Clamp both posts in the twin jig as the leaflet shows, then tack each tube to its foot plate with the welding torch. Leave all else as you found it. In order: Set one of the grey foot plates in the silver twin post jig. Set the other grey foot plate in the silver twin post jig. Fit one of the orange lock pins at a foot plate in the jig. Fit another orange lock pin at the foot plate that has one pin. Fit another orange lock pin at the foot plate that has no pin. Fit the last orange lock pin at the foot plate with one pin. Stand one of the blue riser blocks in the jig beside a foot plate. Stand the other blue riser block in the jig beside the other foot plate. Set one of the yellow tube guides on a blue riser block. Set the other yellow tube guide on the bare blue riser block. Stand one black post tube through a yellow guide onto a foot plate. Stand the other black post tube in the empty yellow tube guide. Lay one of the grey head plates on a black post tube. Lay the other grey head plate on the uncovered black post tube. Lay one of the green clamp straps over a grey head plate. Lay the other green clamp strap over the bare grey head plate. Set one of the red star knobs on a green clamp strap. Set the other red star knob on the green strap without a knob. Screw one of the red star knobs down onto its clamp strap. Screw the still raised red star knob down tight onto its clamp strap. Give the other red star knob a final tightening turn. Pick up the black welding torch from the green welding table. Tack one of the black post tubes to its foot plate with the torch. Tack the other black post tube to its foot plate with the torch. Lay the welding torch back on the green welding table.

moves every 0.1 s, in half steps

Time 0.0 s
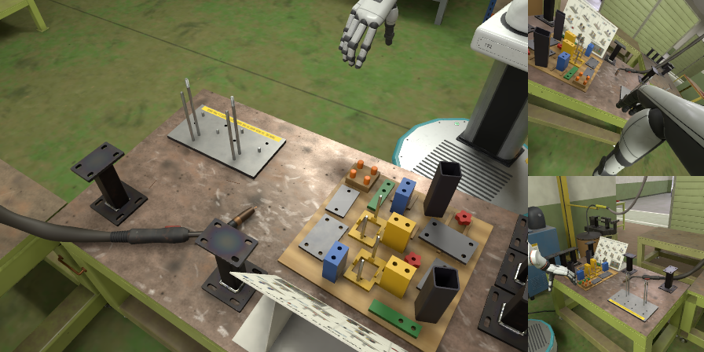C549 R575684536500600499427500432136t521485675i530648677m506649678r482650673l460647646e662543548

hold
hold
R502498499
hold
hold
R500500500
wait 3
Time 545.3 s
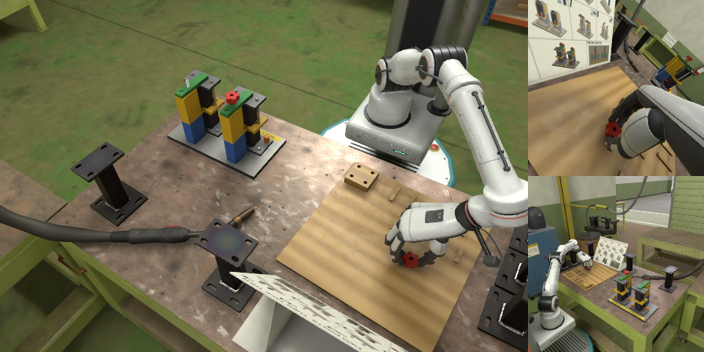C549 R580734383501600500405501533029t521540678i534592679m509590679r486557594l469556585e606661479

Rt504534487i498485494m499487493r500500496l501501496
Rt505539485i497480494m499483493r500500496
R500492500t505537485i497480493r500500496l501501496
R500478500t505537486i496478493m499482493r500500496
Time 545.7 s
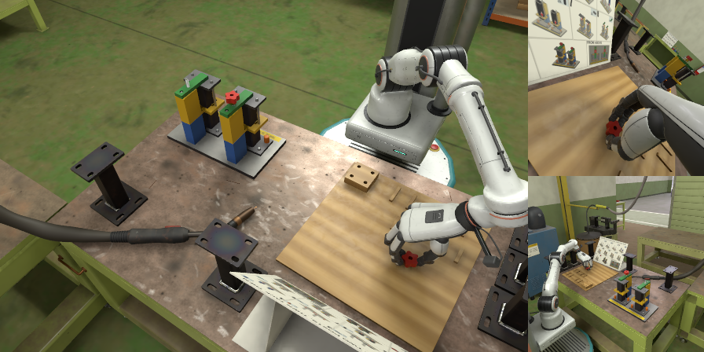C549 R580734382501600500405501533026t521544676i534593678m509590677r486557589l470557580e606661479

R499468503r500501496l501501497
R499468503r500501496l500501497
R499478503
R499488503t505538485r500501496l500501497
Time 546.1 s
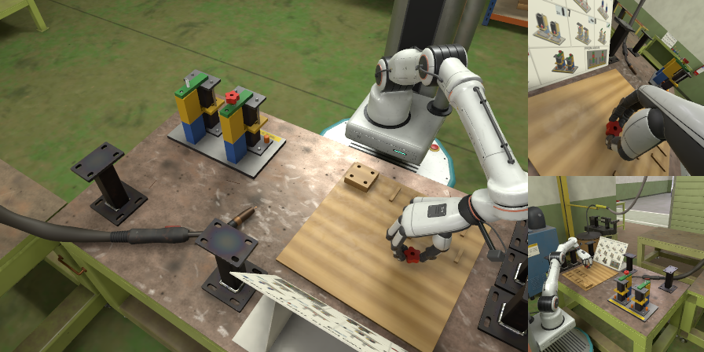C549 R580728383501600500405501533026t521544676i533593678m508590677r486558584l470558576e606661480

hold
Rr499501497l500501497
hold
Rm500483493r499502498
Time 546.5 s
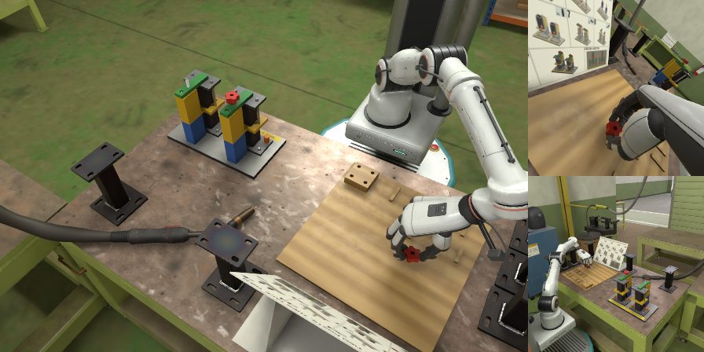C549 R580728383501600500405501533026t521544676i533593678m508590677r486559581l469559573e606661480

hold
R499498503
R497498504t505536486m500484493r500502499
Rt504529490i498482495m500487495r500502498l500501499
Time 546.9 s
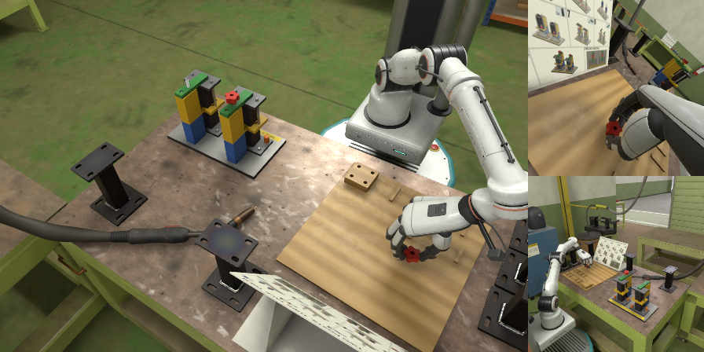C549 R580728383501600500405501533026t521544676i533593678m508590677r485560580l469559572e606661480

R499496503t503526492i498483495m500489496r500501499
hold
hold
hold
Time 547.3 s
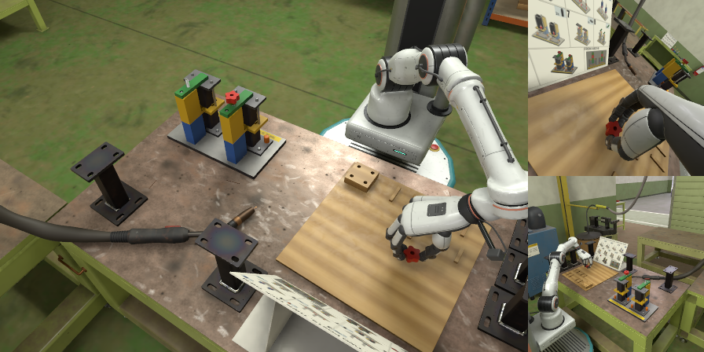C549 R580728383501600500405501533026t521543676i534592678m509590677r486561579l468560572e606661480

hold
hold
hold
hold
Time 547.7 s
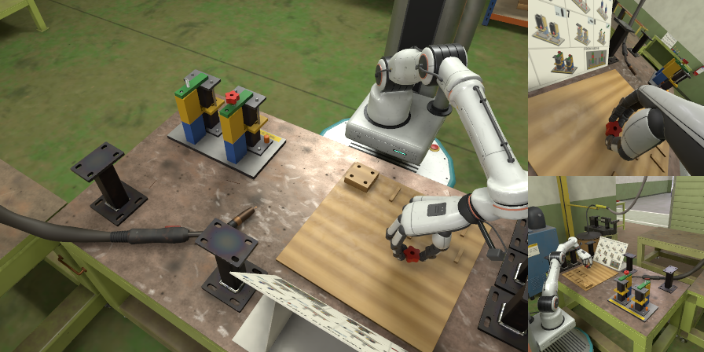C549 R580728383501600500405501533026t521543676i534592678m509590677r486561579l468560572e606661480

hold
hold
hold
hold
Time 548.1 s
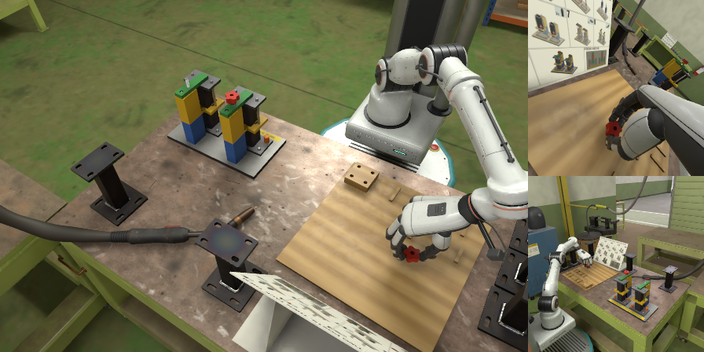C549 R580728383501600500405501533026t521543676i534592678m509590677r486561579l468560572e606661480

hold
hold
Rt504527491l501499501
hold
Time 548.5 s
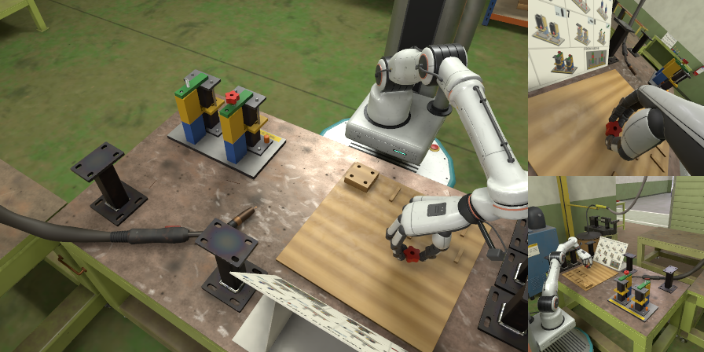C549 R580728383501600500405501533026t521543676i534592678m509590677r486561579l468560572e606661480

hold
hold
hold
hold
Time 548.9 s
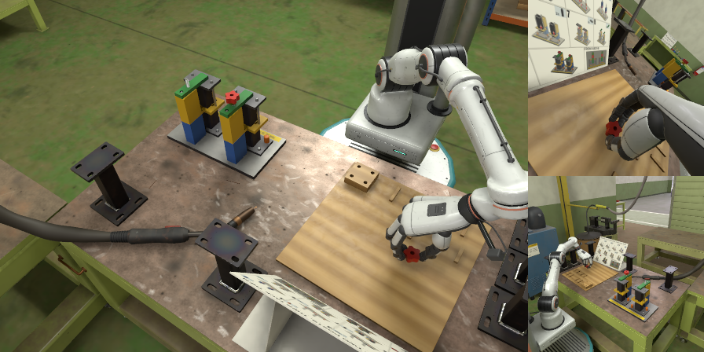C549 R580728383501600500405501533026t521543676i534592678m509590677r486561579l469559572e606661480

hold
hold
hold
R487490515
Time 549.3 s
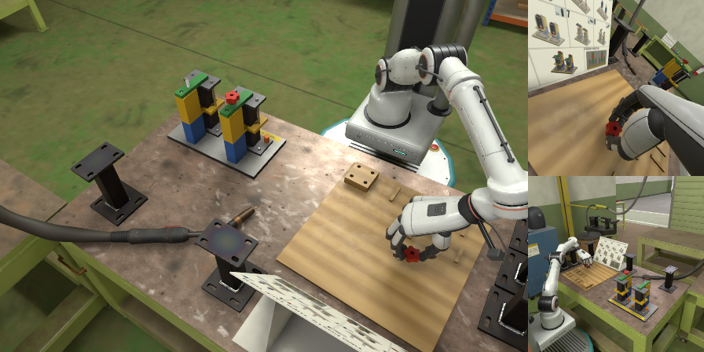C549 R580728383501600500405501533026t521543676i534592678m509590677r486561579l469559572e606661480

R471480528
R454466543t505529490i497482494m499488495
R443460552500502500500t505533488i497480493m499486494
R436456560t506537486i497478492m499484493
